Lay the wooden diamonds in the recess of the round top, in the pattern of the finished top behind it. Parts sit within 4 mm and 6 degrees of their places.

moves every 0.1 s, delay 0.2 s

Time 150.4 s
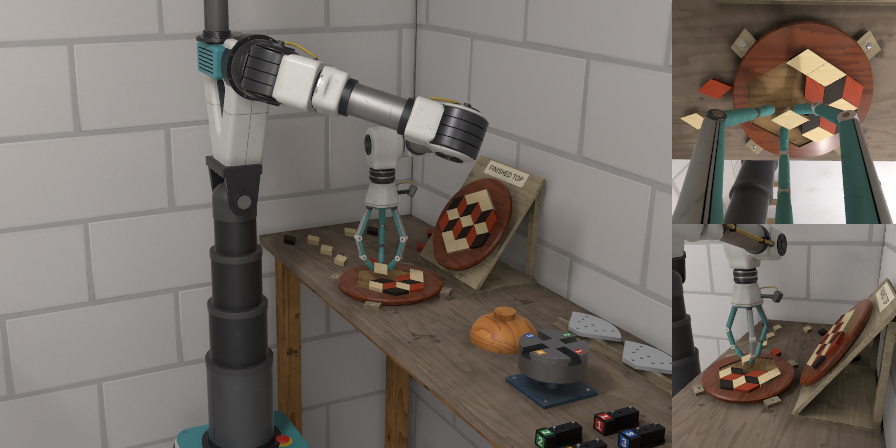C518 R525684760500600500492500400033t500477699i520512700m480512700e555588680

hold
R499502501500501501500m506498498
R499505501i494498499
R499507501
R499508501500501500500
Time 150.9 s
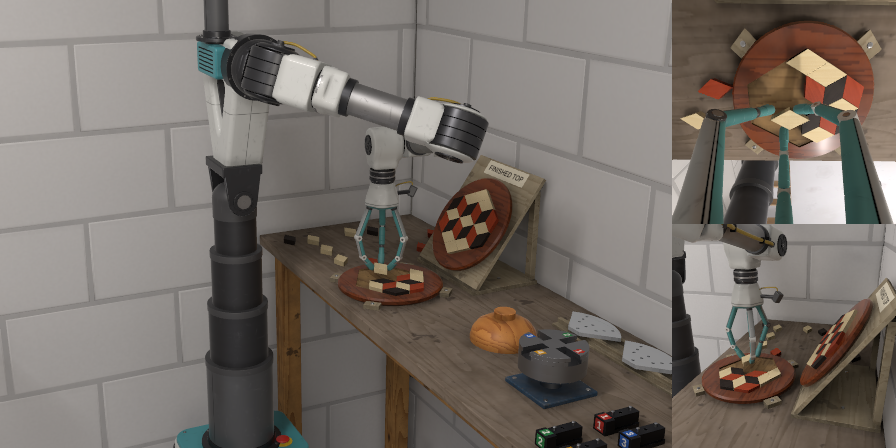C518 R525684760500600500491500400033t500477699i520512699m480511700e554588680

R499507500
R499506499m506500499
R499506499
R499506500i493499499
R499505500
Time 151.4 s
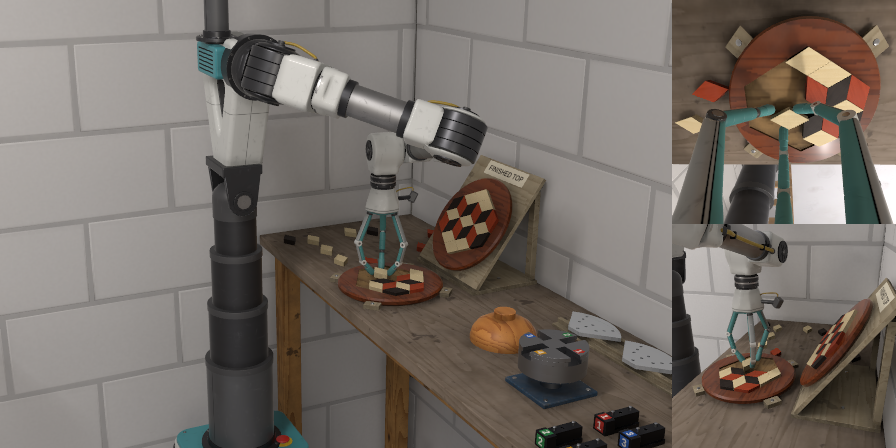C518 R525688759499600500490500400033t500477699i520511700m480511699e554589680

hold
Ri493500498
hold
hold
hold
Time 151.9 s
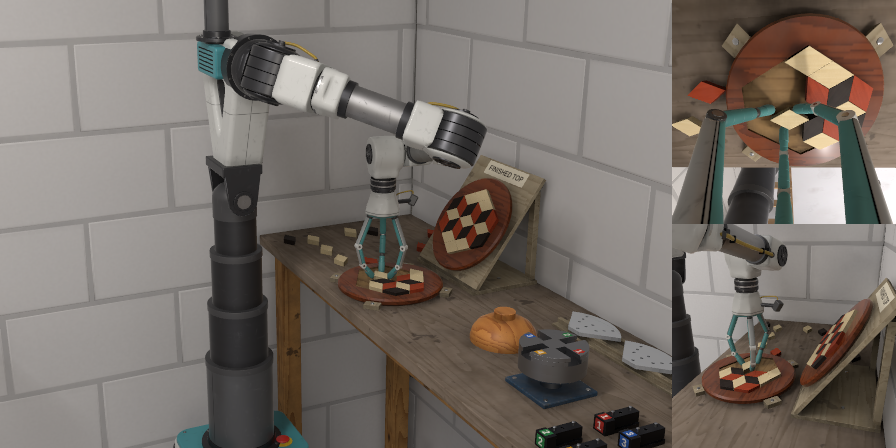C518 R525689759500600500490500400033t500477699i520511700m480511700e554590680

Rt500499500i494500498m506500498
Rt500495500i498502498m502503498
Ri499503499m501503499
Ri500503499m500502499
Ri500502500m500501500
R497498500501500497500i501501500m500501500
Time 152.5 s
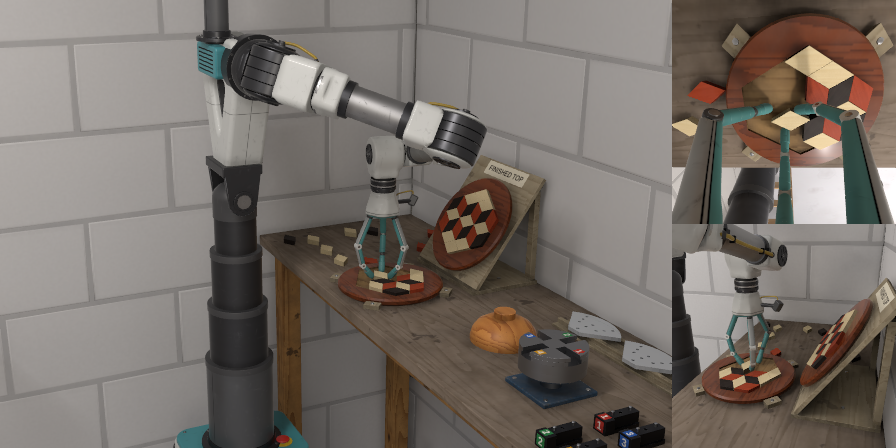C518 R525689759500600500490500400038t500473699i521513699m479514699e554590680

R496497500503500492500m499501500
R495496501505500487500i501501500m499500500
R495495502507500485500i502500501m498499501
R494495503507500484500m498499501
R495495504507500484500i502499501e500505504
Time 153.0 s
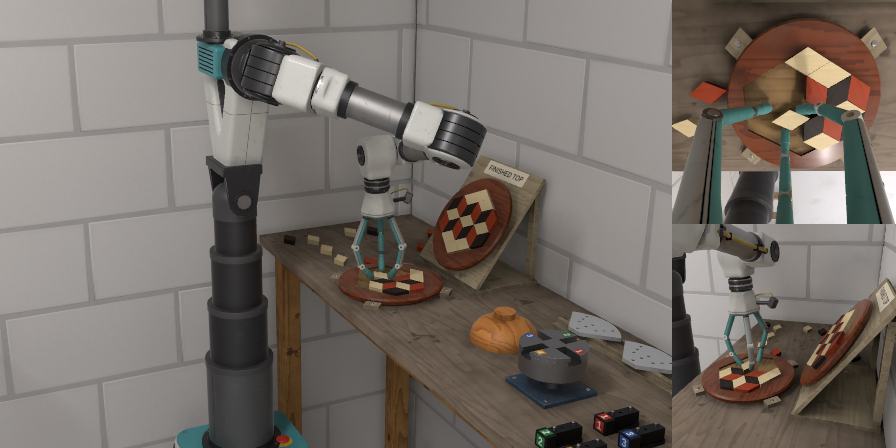C518 R525689759508600504490504401041t500472699i522515699m478515699e554591680

R499496502506500487500e500501501
R506497499e499496493
R511498496
R513499493
R511499494
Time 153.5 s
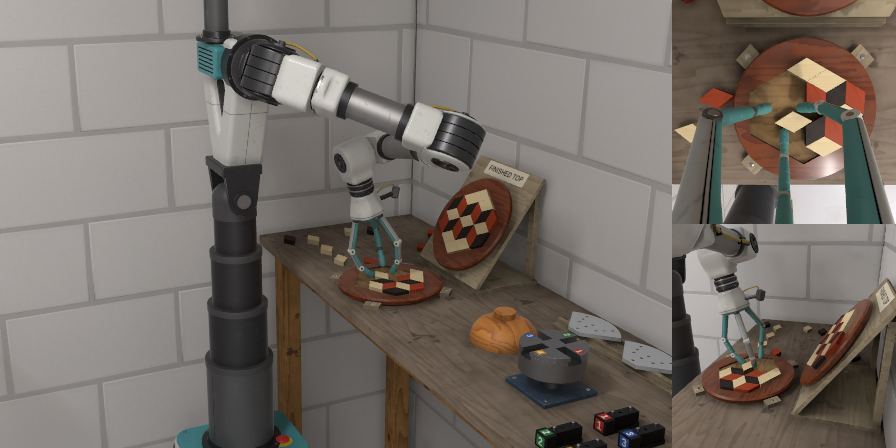C518 R526687760525596512492514401043t500472699i524514700m476514700e553592681

R509499495
R505499497
R503499498
R500499499
R497498500
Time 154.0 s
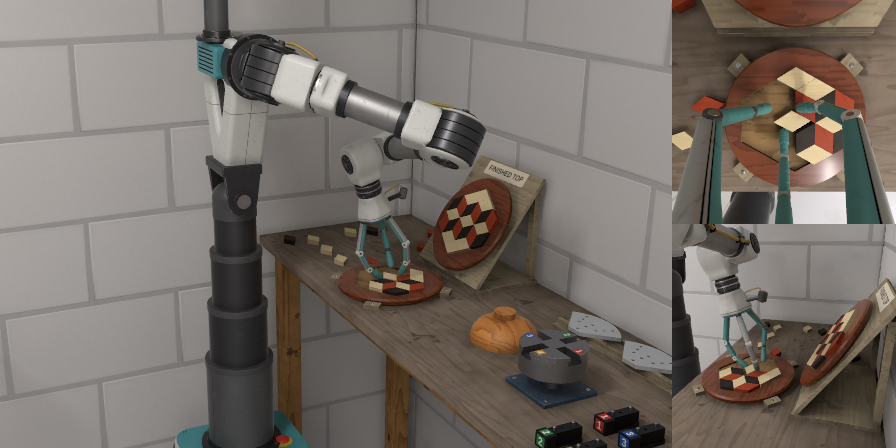C518 R531687758526596512492515401043t500472699i524514700m476514700e553590676

R497496500496500503500
R499493500490501507500
R502492500486501510500
R504494500483502512500
R504496500482502512500
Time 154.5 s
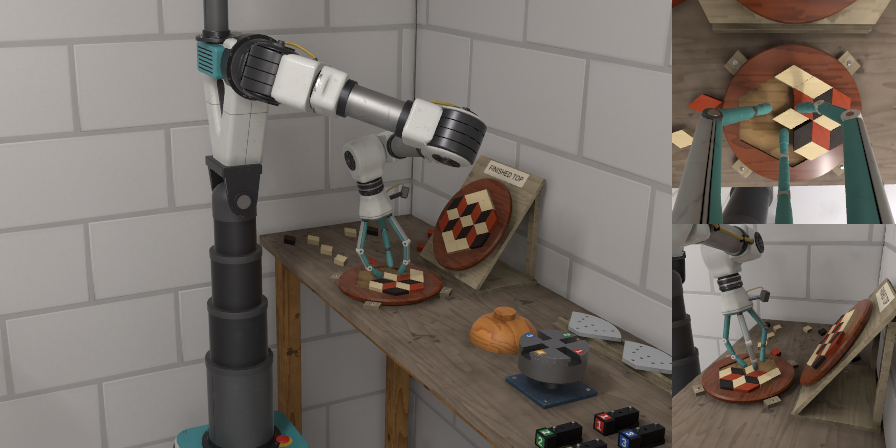C518 R530686757522597506491508401043t500472699i524514700m476514700e553589677

R504498500482502513500
R504501500482501513500
R504505499482501513500
R502506497486501510500
R499504494
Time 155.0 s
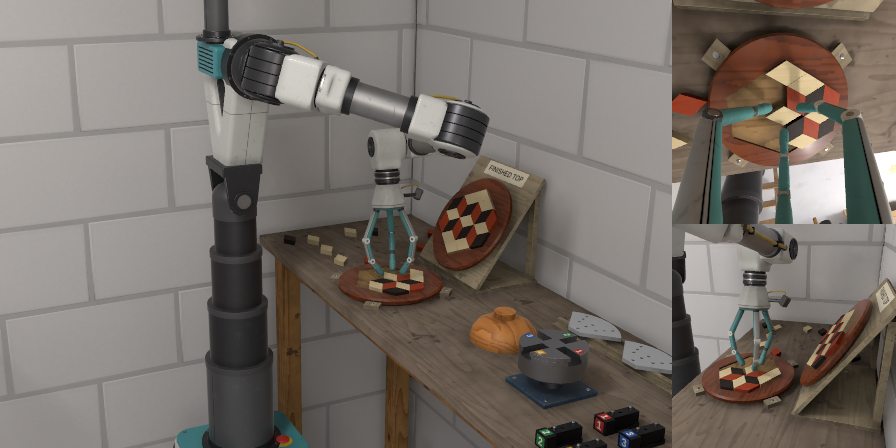C518 R531686755504598481490482402043t500472699i524514700m476514700e556588688

R497501493
R496499493
R497499495
R498499497
hold
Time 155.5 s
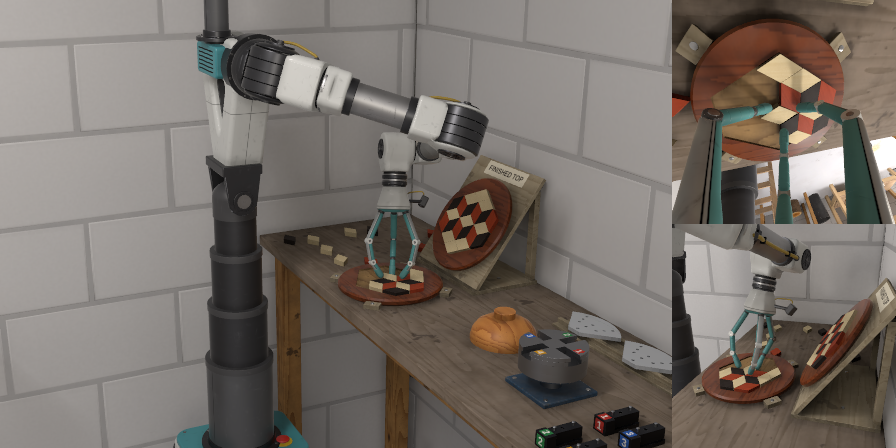C518 R531687752497596472491472404043t500472699i524514700m476514700e557589692

hold
hold
R500498501
R501496503
R501491503
R500486504
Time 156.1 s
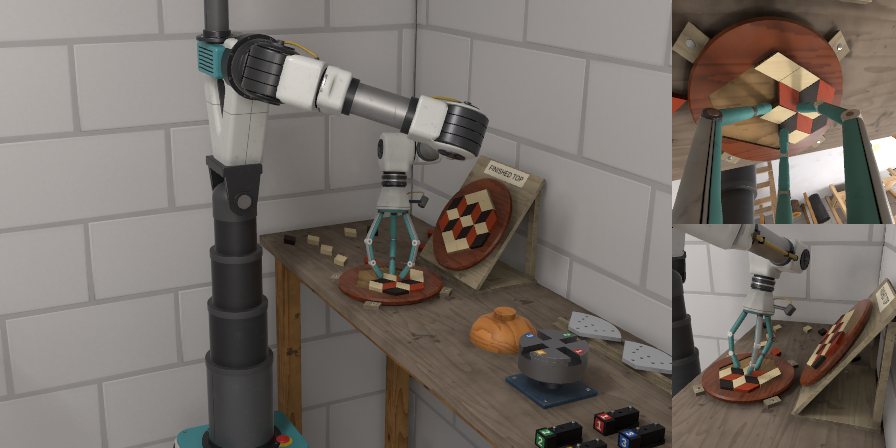C518 R531687752497596472491472404043t500472700i524514700m476514700e557589692

R499485508499496501500
R497487513498492502500
R495491521497487503500
R494495528496482503500
R493497533495479504500
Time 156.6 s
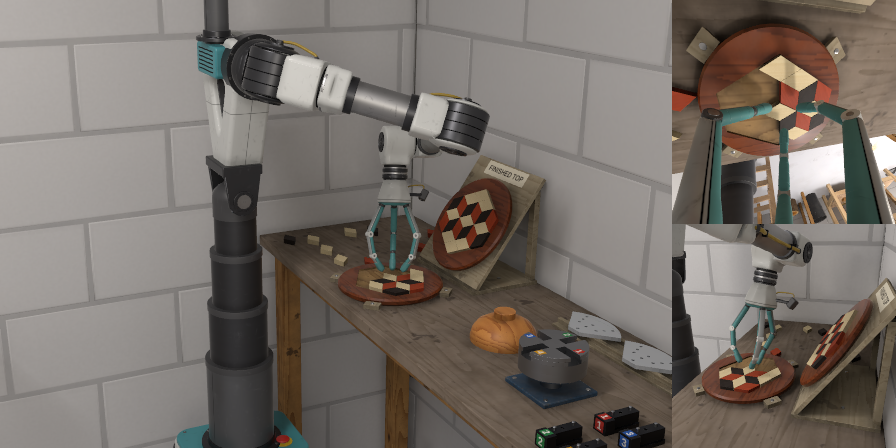C518 R531683754498596471494471404043t500472699i524514700m476514700e558587694

R492498535495477504500
R490499536495476504500e499498551
R489499536495476505500
R488499536495476505500
R488499536495476505500
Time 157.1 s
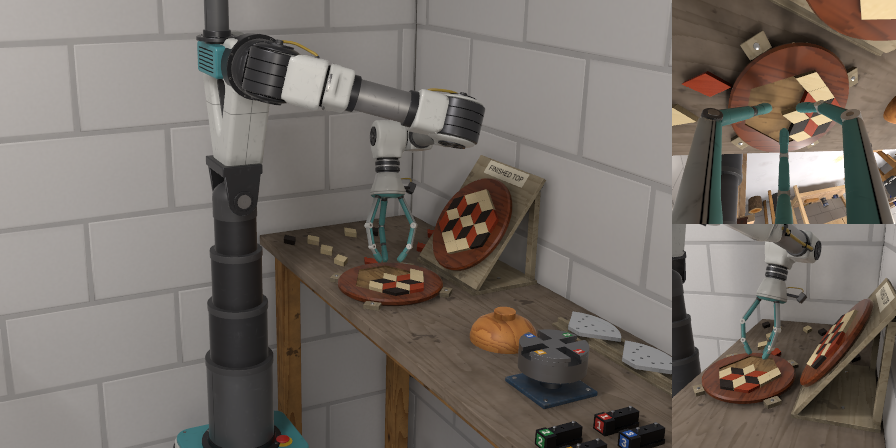C518 R529682766501594465522466409043t500472699i524514700m476514700e558588712

R488499535495476504500
R488499535495476504500
R488499535495476504500
R488499535495476505500
R488499535495476505500
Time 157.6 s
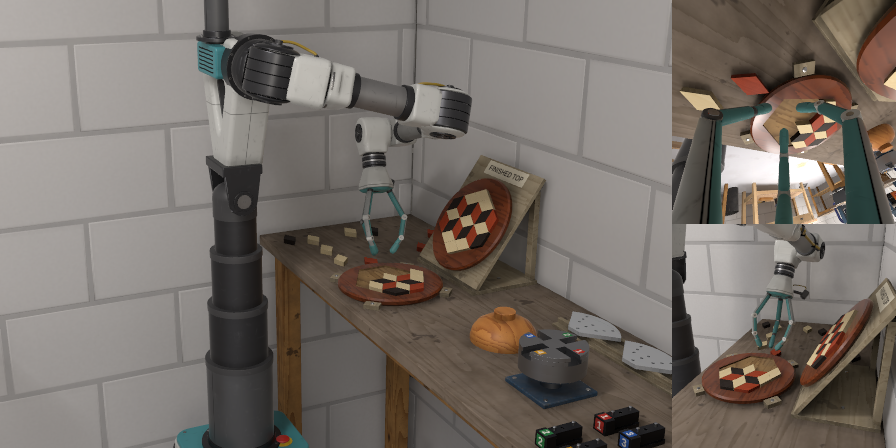C518 R525682780508591460553462424043t500472699i524514700m476514700e555588733

R489499535495476505500
R492499536495476505500
R495499536495476504500
R500499535495476504500
R505499534495476505500
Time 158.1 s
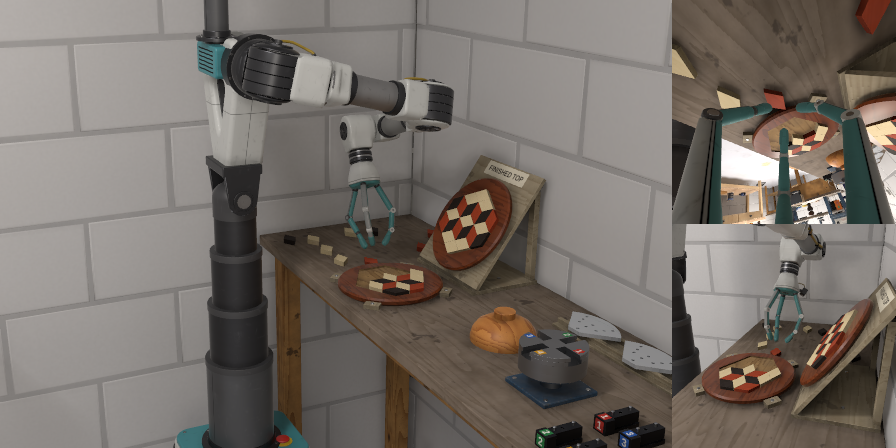C518 R522682793516589457577462450043t500472699i524514700m476514700e548587750

R512499531495476505500
R517499528495475505500
R523499523496475505500
R526498519496476504500
R529498515495476504500
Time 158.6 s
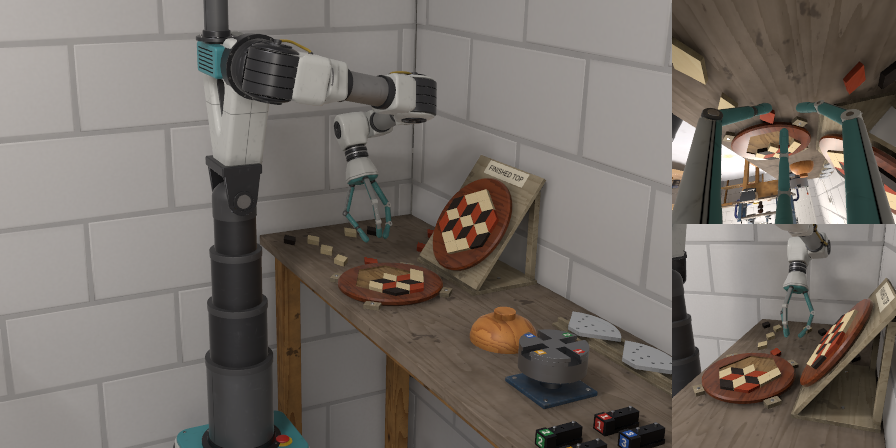C518 R525681807524587457592465481043t500472699i524514700m476514700e540585762

R531499512495476504500
R535499510495477504500
R540499509496479504500
R550499510497485503500
R558499512
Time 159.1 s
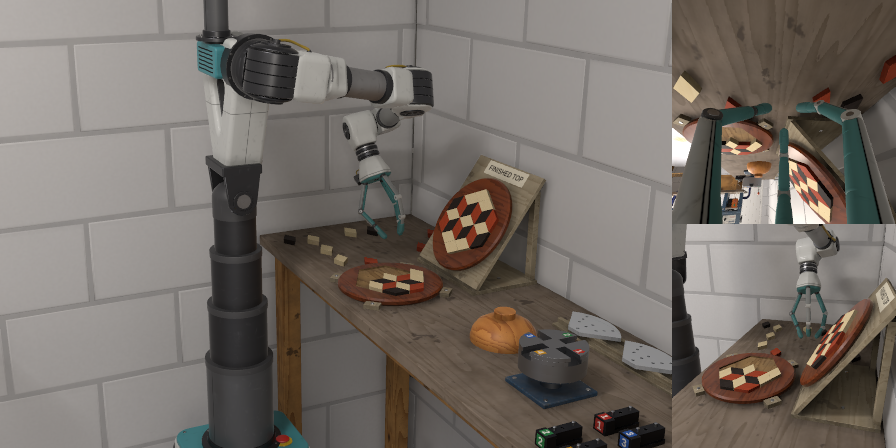C518 R538681813533586460595471515043t500472699i524514700m476514700e539582765

R563498515
R563498516
R555499516
R544501514
R529505510
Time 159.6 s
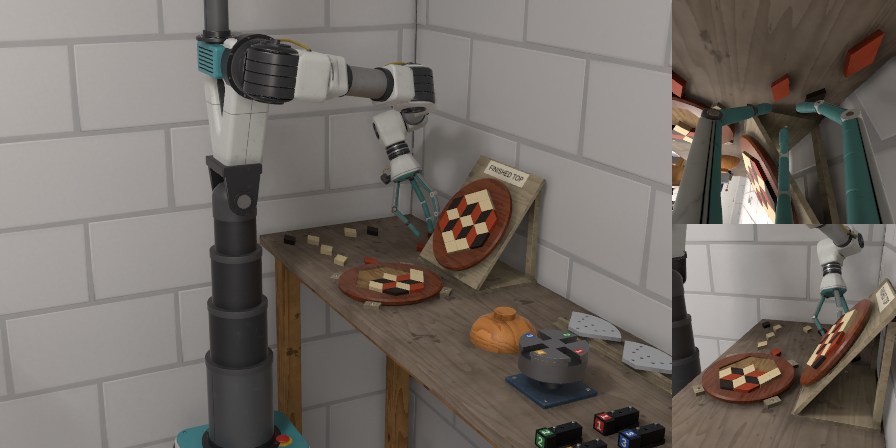C518 R561681819535586462593475528043t500472699i524514700m476514700e539581765

R515507506
R506506502
R502504501
hold
hold
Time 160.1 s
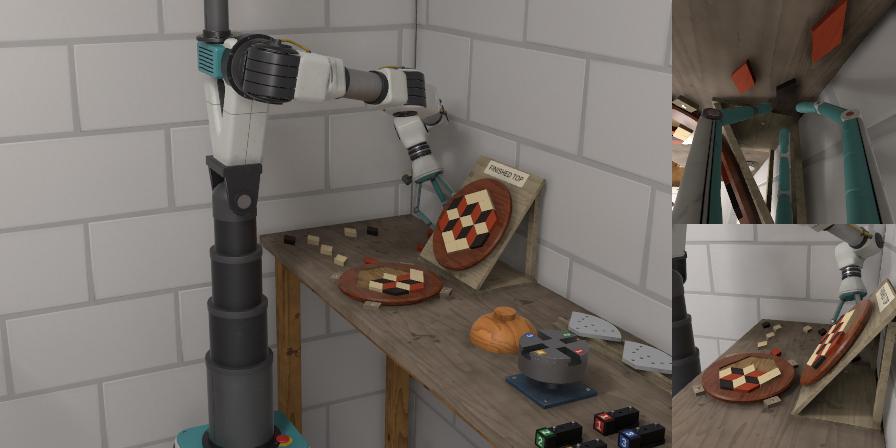C518 R573683822535586462593475528043t500472699i524514700m476514700e535584769

hold
hold
R499509500
R499518500
R499522500
R499518500
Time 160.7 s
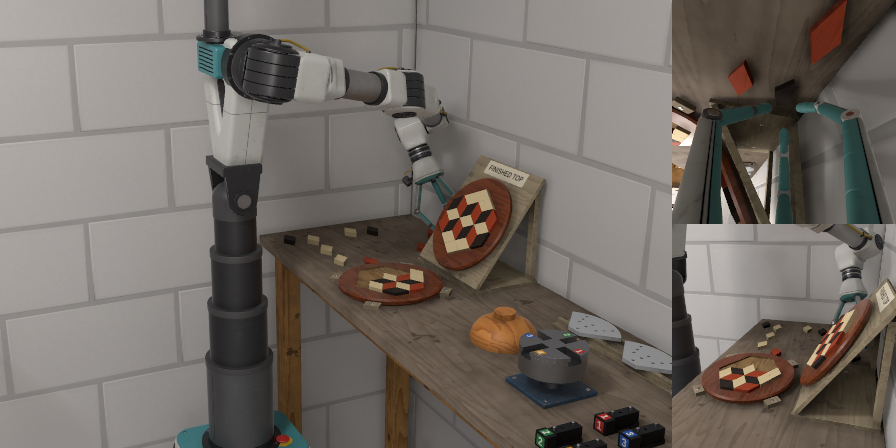C518 R574684823535586462592474528043t500472699i524514700m476514700e535584770

R499511500
hold
hold
hold
hold
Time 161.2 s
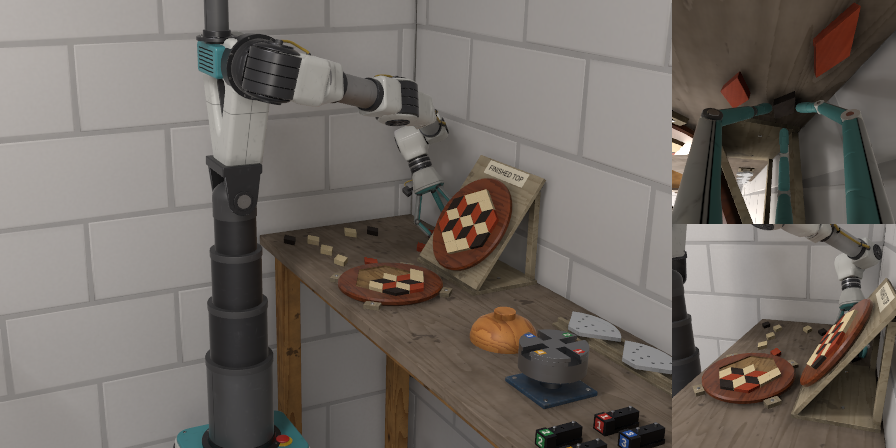C518 R574691823535586462592474528043t500472699i524514700m476514700e531589771

Rt500503500i497498500m503498500
Rt500505500i495497500m505497500
Rt500501500i498499500m501499500
Rt500505499i494497498m506497498
R499498499
R499492499i495497499m505497499
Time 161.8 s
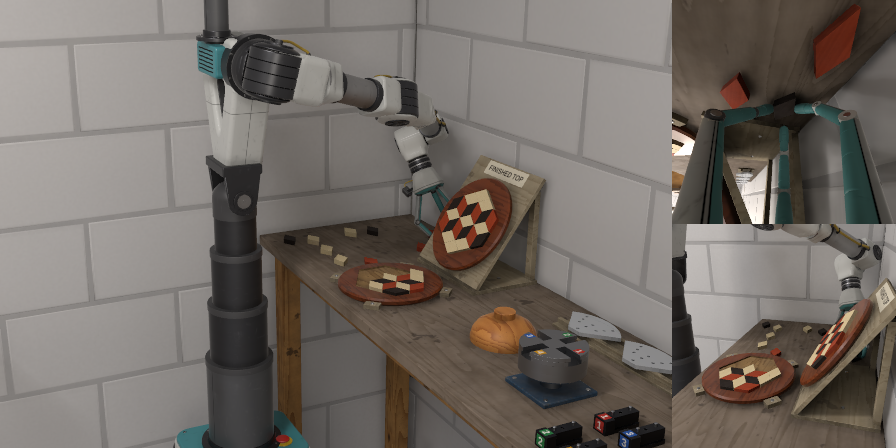C518 R574691823535586462592474528036t500475699i521512700m479512700e531589771

R498485499i496495499
R494477499500498500500m501499500
R488473497500495500500
R474477491500489500500t500504499
R459484485500483500500
